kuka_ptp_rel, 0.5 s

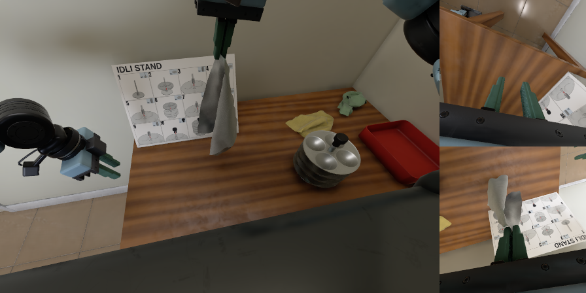R joints 128 25 -81 86 101 -96 64, 526 -89 390, 15 14 -98, 0 99 14, 2. L joints 107 59 -94 117 91 -70 -24, 441 226 144, 5 -26 -97, 99 16 1, 29. Torso joints 456. Base. Camera 156 -14 563, 58 -12 -80, -20 -98 0

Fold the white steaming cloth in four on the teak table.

R: GRIP(5.7)
